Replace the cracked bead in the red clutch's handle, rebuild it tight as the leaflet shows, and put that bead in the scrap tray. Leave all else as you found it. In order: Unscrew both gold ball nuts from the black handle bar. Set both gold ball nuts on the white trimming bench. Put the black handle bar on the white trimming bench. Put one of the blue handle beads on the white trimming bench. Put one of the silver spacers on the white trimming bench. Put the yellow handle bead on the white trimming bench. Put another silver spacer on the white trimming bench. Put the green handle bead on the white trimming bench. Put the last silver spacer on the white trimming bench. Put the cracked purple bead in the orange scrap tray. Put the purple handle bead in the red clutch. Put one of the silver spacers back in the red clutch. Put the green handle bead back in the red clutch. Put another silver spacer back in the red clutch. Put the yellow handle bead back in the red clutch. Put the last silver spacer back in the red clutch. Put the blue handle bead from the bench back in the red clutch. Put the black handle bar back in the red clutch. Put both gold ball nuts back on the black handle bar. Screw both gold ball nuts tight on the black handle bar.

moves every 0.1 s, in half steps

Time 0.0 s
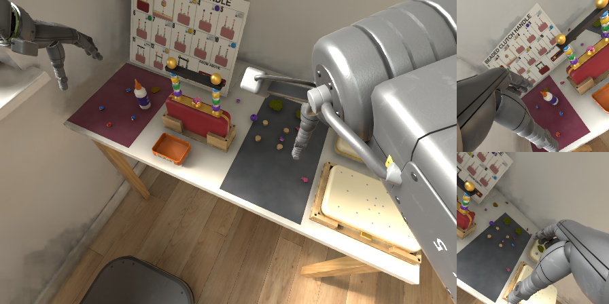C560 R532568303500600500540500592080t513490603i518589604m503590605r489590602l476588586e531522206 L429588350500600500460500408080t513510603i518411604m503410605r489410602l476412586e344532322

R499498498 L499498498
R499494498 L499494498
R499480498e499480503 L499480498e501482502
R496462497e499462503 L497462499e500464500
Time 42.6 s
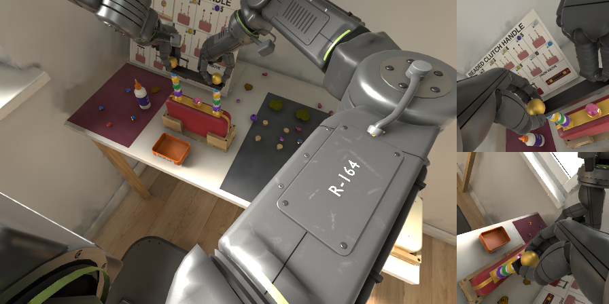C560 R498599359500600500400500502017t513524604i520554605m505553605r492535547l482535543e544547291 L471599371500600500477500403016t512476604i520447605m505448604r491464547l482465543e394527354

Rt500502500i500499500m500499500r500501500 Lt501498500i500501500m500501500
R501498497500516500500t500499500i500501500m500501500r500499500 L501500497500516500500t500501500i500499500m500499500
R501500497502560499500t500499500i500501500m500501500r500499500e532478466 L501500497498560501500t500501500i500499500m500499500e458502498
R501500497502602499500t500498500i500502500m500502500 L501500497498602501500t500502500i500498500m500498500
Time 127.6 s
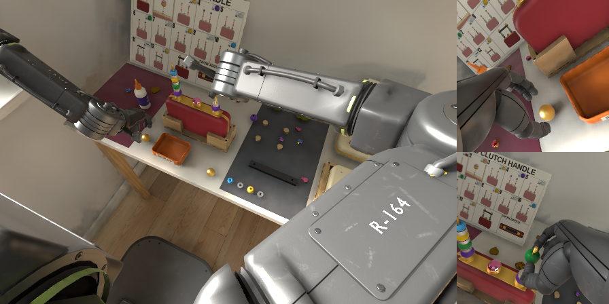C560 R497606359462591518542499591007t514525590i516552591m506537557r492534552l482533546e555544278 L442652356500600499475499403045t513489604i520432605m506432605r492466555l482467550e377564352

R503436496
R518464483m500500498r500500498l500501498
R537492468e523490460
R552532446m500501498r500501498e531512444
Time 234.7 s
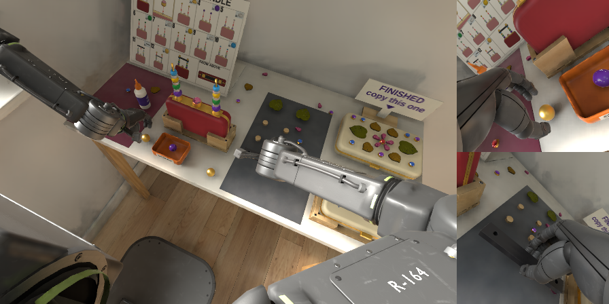C560 R534643331500600500542500591014t512525605i520552605m505552605r492535549l482534544e563558258 L442652355500600499475499403045t513489604i520432605m506432605r492466555l482467550e377564352

R423392538
R420392537e485452552
R420392537e481448556
R419392536e475448562
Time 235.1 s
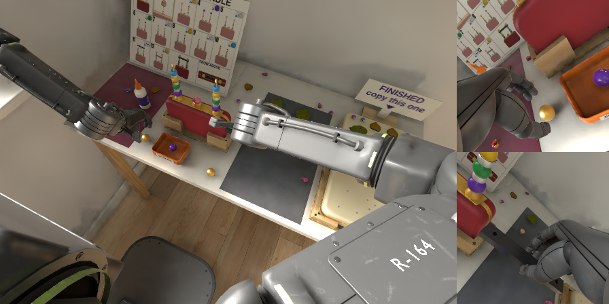C560 R521624337500600500542500591014t512525605i520552605m505552605r492536547l482535543e561550266 L442652356500600499475499403045t513489604i520432605m506432605r492466555l482467550e377564352

R420392537e469448560
R420392537e465442561
R418392538e455422564
R418394541e443406566
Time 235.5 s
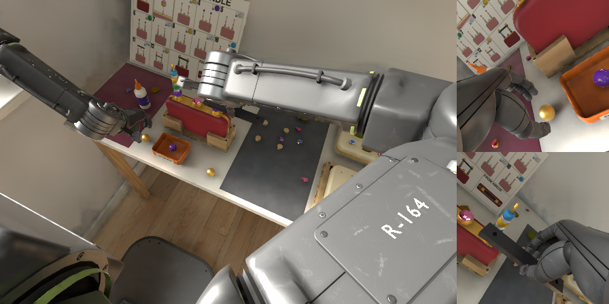C560 R507606344500600500542500591014t512525605i520552605m505552605r492536547l482535543e555540277 L442652356500600499475499403045t513489604i520432605m506432605r492466555l482467550e377564352

R419402552e427404570
R420416565e418404566
R425442583e411438570
R431468593e414472568
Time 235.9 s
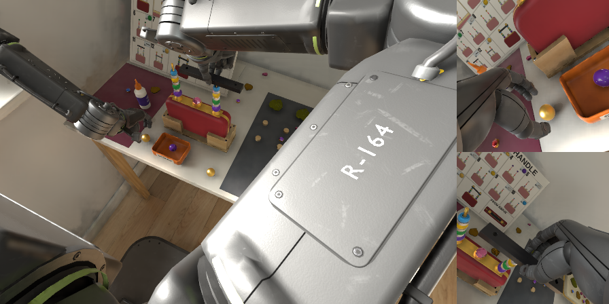C560 R494593357500600499542500591014t512525605i520552605m505552605r492536547l482535543e542524289 L442652356500600499475499403045t513489604i520432605m506432605r492466555l482467550e377564352

R437492581e425504562
R445506558e440516549
R463508528
R483504510
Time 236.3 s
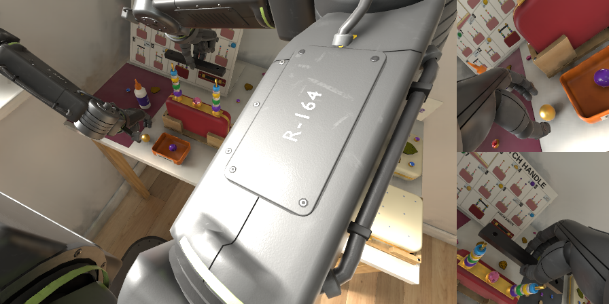C560 R485593367500600499542501591014t512525605i520552605m505552605r492536547l482535543e531525298 L442652356500600499475499403045t513489604i520432605m506432605r492466555l482467550e377564352

hold
hold
hold
hold
hold
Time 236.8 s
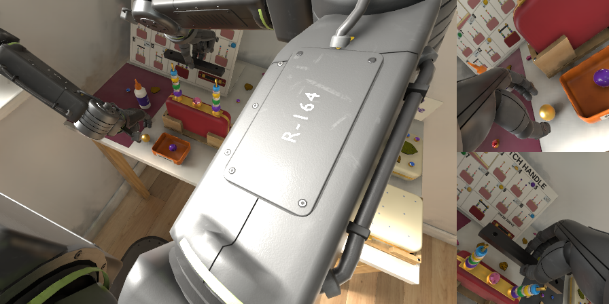C560 R485593367500600500542500591014t512525605i520552605m505552605r492536547l482535543e530525298 L442652356500600499475499403045t513489604i520432605m506432605r492466555l482467550e377564352

Ri498488496m499489496l500500499
hold
R503498496
hold
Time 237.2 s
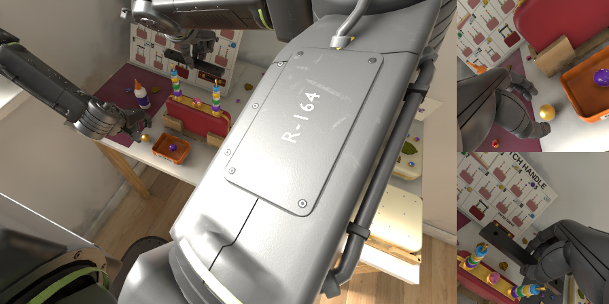C560 R485593367500600500542500591014t512525605i520552605m504552606r492536547l481535543e530525298 L442652356500600499475499403045t513489604i520432605m506432605r492466555l482467550e377564352

hold
hold
R499502489
R497506486500498500500
R497512486
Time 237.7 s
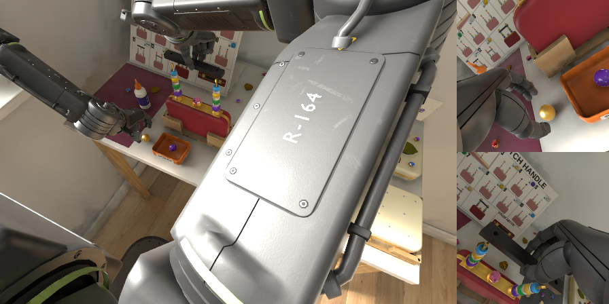C560 R485594366500600500542500591014t512525605i520552605m504552606r492536547l481535542e531525298 L442652356500600499475499403045t513489604i520432605m506432605r492466555l482467550e377564352

R499514489
R501516493
R500516496
R501518497
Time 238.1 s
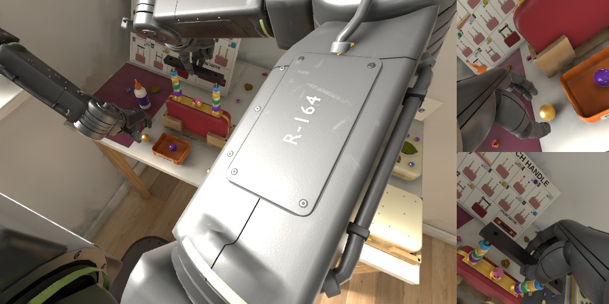C560 R485597365500600500541500591014t512525605i520552606m504552606r492536547l481535542e531527298 L442652356500600499475499403045t513489604i520432605m506432605r492466555l482467550e377564352

R501520497
R501522497
R501522497
R501516497t502524491m500489495
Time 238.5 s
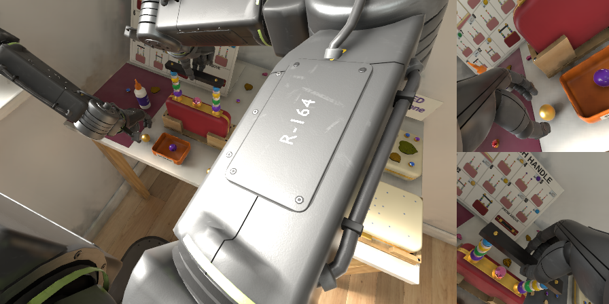C560 R485601365500600500541500591014t512525605i520552606m504552606r492536547l481535542e531529299 L442652356500600499475499403045t513489604i520432605m506432605r492466555l482467550e377564352

hold
hold
hold
Rt501519494i499491497m500492496
Rt500506499i499497499m500497499
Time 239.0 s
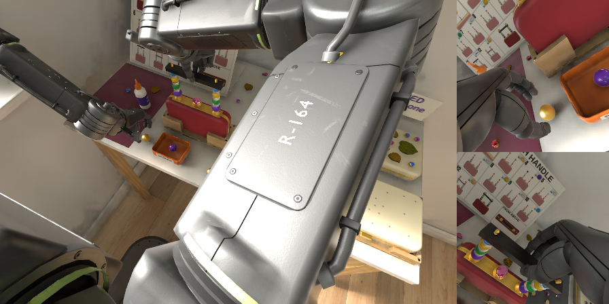C560 R485602365500600500541500591014t512525605i520552605m505552606r492536547l481535542e531530299 L442652356500600499475499403045t513489604i520432605m506432605r492466555l482467550e377564352

Rt500499500i500501500m500501500
Rt500499500i500501500m500501500
Rt500499500i500502500m500502500
Rt500498500i500502500m500502500
Rt500495500i500506500m500505500r500499501l500500501
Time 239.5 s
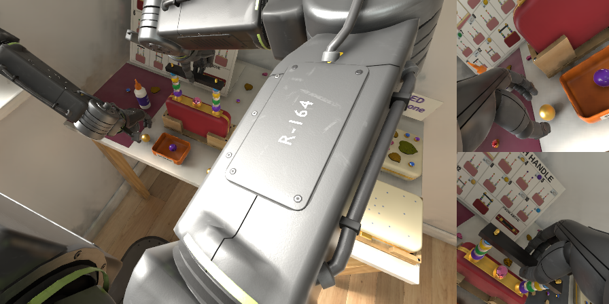C560 R485602365500600500541500591019t512522605i520554606m505554606r492536547l481535542e531530299 L442652356500600499475499403045t513489604i520432605m506432605r492466555l482467550e377564352

Rt501491500i500510500m500510500r500498503
Rt501490500i500512500m500512500r500499505l501498504
Rt501493499r500499504l501498505
hold
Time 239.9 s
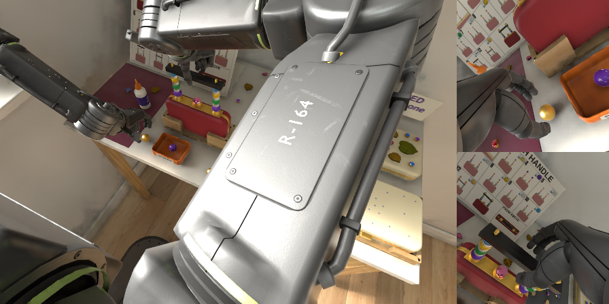C560 R485602365500600500541500591042t513512605i520567606m505567606r492534552l482533546e531530299 L442652356500600499475499403045t513489604i520432605m506432605r492466555l482467550e377564352

Rr500500502
Rt500499500r500500502l500500501
Rl500500501
Rr500500502l500500501
Rl500500501
hold
Rl500500501
R501496497
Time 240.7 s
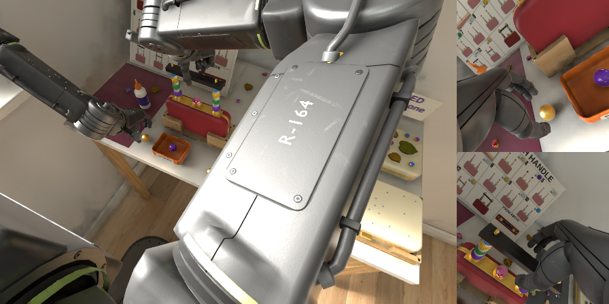C560 R485602365500600500541500591045t513510604i520568606m505568606r492534555l482533550e531530299 L442652356500600499475499403045t513489604i520432605m506432605r492466555l482467550e377564352

R500476496e498482497
R498456492500496500500
R492454477500484500500
R487468459500472500500
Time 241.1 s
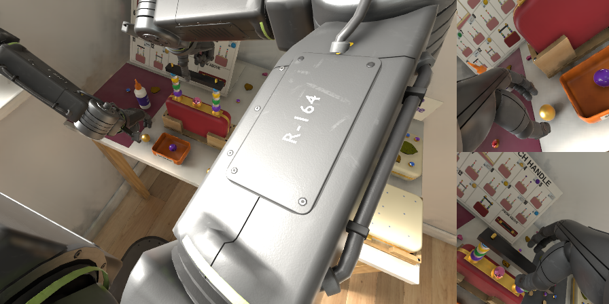C560 R484597364500600500539500592045t513510604i520568606m505568606r492534555l482533550e532526298 L442652356500600499475499403045t513489604i520432605m506432605r492466555l482467550e377564352

R483488445500462500500
R483504441500456500500
R487516443500454500500e536502473
R493526447500454500500e536508473
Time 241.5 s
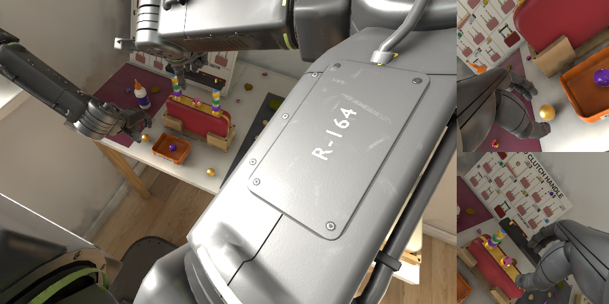C560 R481596355501600500515499599045t513510604i520568606m505568606r492534555l482533550e538525293 L442652356500600499475499403045t513489604i520432605m506432605r492466555l482467550e377564352

R499532453498454501500
R504538457498454501500
R508544461498454501500
R512548464500454500500
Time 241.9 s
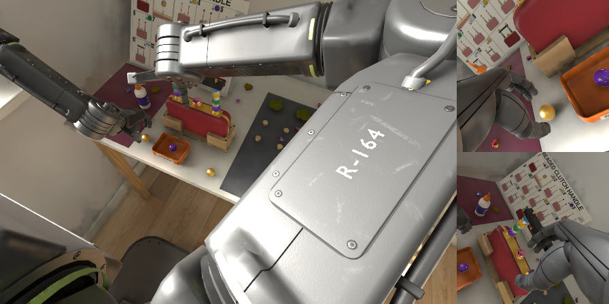C560 R481602347501600500487500599045t513510604i520568606m505568606r492534555l482533550e544528288 L442652356500600499475499403045t513489604i520432605m506432605r492466555l482467550e377564352

R514552467500454500500
R518554470500454500500e523522480
R518556471498454501500e520516482
R519556473498454501500e514514488
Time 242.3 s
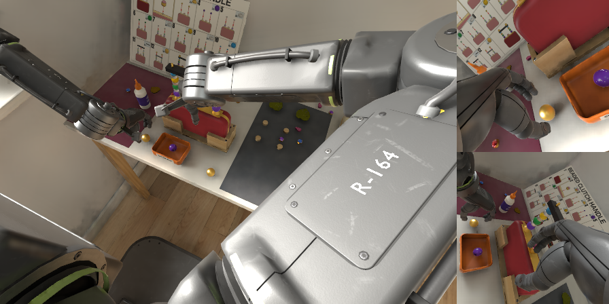C560 R484611343501600500464500593045t513510604i520568606m505568606r492534555l482533550e549532284 L442652356500600499475499403045t513489604i520432605m506432605r492466555l482467550e377564352

R519556473499456503500e514516488
R518556471500454500500e510516492
R518558471500454500500e501512502
R518556471500454500500e489500513
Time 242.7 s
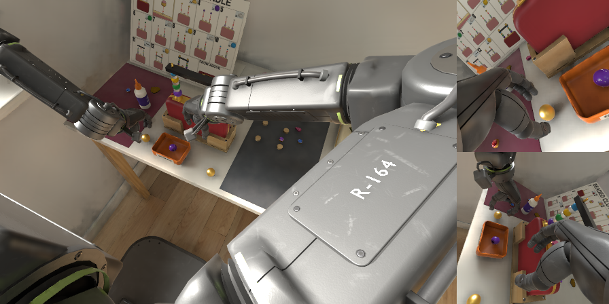C560 R487622338500600500437500578045t513510604i520568606m505568606r492534555l482533550e551535283 L442652356500600499475499403045t513489604i520432605m506432605r492466555l482467550e377564352

R518552474500460500500e477486524
R517546477500464500500e477488524
R514542481500466500500e494520510
R513546479502462499500e529580475
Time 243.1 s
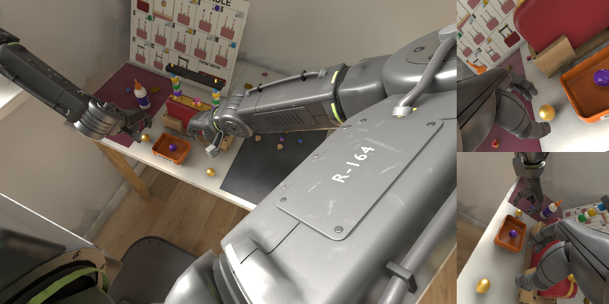C560 R490630334500600499422501563045t513510604i520568606m505568606r492534555l482533550e548535285 L442652356500600499475499403045t513489604i520432605m506432605r492466555l482467550e377564352

R516550475502458499500
R519554469500454500500
R521556468498454501500
R519558469501454502500
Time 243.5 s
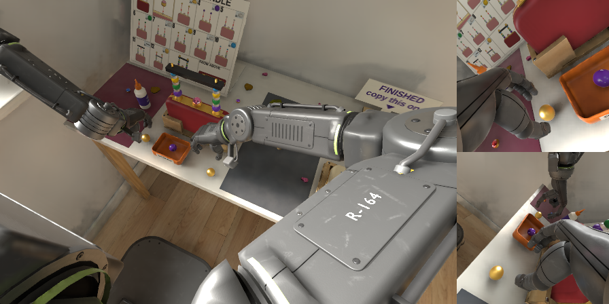C560 R493640330501600499408501539045t513510604i520568606m505568606r492534555l482533550e555553278 L442652356500600499475499403045t513489604i520432605m506432605r492466555l482467550e377564352

R515558473501458502500
R512558480501466502500
R508550486500478500500
R504534491
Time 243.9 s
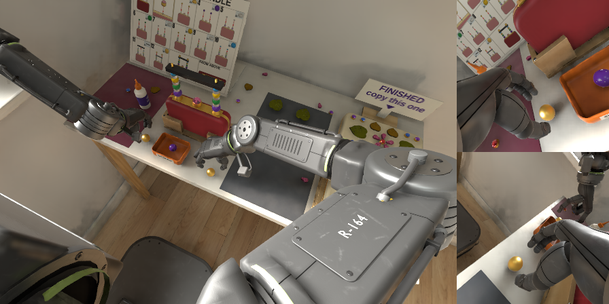C560 R496650326499600499402500519045t513510604i520568606m505568606r492534555l482533550e554564275 L442652356500600499475499403045t513489604i520432605m506432605r492466555l482467550e377564352

hold
R499504498502498499500
hold
hold
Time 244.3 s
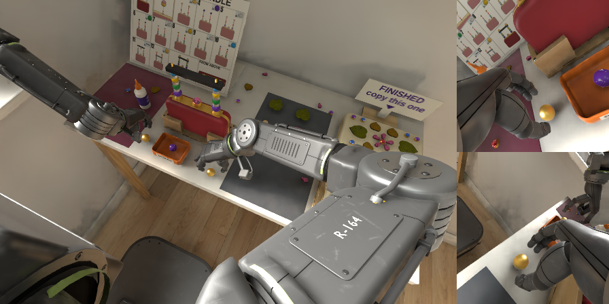C560 R496652326500600500401500517045t513510604i520568606m505568606r492534555l482533550e554566275 L442652356500600499475499403045t513489604i520432605m506432605r492466555l482467550e377564352

R496512500t500501500i500499500m500498500 L498514497t500499500i500501500m500501500
R492528502t500507500i500493500m500492500 L498528497t500493500i500507500m500507500
R489538501t500512500i500488500m500487500e481524515 L497538495t500488500i500512500m500512500
R493538499t500512500i500487500m500487500 L498536497t500489500i500512500m500512500
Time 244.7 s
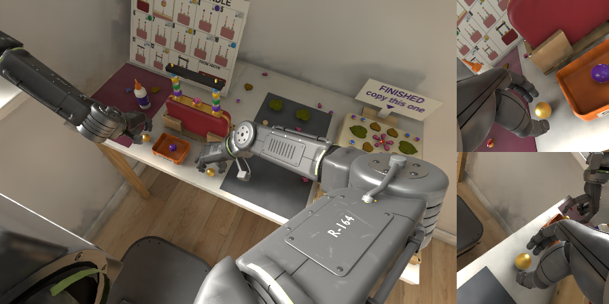C560 R495655326500600500401500517037t513514605i520564606m505563606r492534555l482533550e552569276 L442655355500600499475499403037t513486604i520436605m506436605r492466555l482467550e378567352

R495526498t500511500i500493499m500493499 L498524497t500490500i500511500m500511500
Rt500503500m500495499 L499512498t500497500i500504500m500505500
R499502498t500503499i499496499m500497499 Li500501500m500501499
Rt501511496i499492498m500494497r500500498l500500498 Lt501490497i499504499m499504498r500500499l500500499
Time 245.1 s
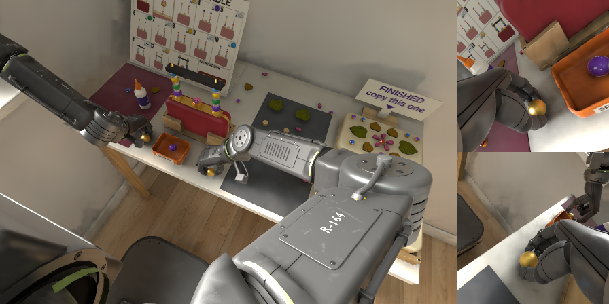C560 R494659327500600500401500517019t513522605i520555605m505553605r492534555l482533550e551570277 L442659355500600499474499403020t513478605i520445605m506446606r492466555l482467550e379569351

Rt502518493i498490497m500492496l501500498 Lt502481493i498508497m499508496r500500497l500500498
Rt502514496i499492498m500494498r500500497 Lt502479493i498510497m499509496l501500498
Rt501514496i499491498m500493498l501500498 Lt502480493i498512496m500511496l501500498
R499494498r500500498 L499496498r500500498l501499498
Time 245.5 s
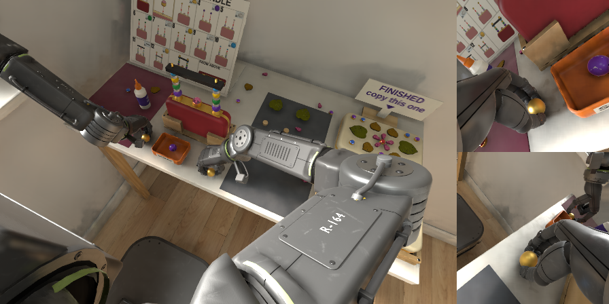C560 R494659327500600500401500517017t513523604i520554605m505552605r492534552l483533548e551570277 L442659355500600499475499403016t513475604i520445605m505447605r492466553l482467548e379569351

R500474500r500500498l500500498 L499476498r500500498
R502448503 L501452502r500500498l500500498
R505416513500498500500t502515496r500500498l500500498 L509422511e487452510
R511394524500496500500 L515402524500498500500r500500498l500500498e491438512
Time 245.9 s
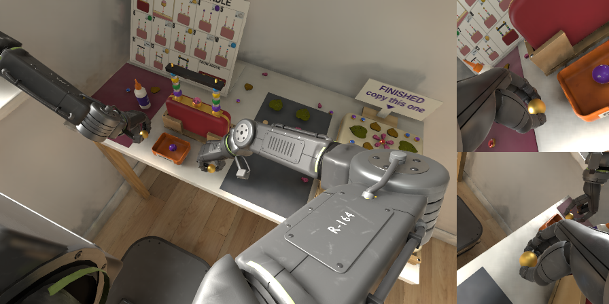C560 R495652328500600500401500517017t513523604i521553606m505552605r492534550l482533546e553566276 L442653356500600499475499403016t513476604i520446605m505447605r492466550l482467545e377565352

R514378533500492500500t502516495r500500498l500500498e513434507 L523388533e491428512
R517372539500492500500t502518494i498490497m499492497l500501498e508434507 L526382538e491430509
R516370541500492500500t502520493i498489496m499491496r499501498e505436509 L527380540500498500500t501479493r500499498l500499499e492424507
R517368543498492501500t502521493i498488496e500440509 L527378540e497426506
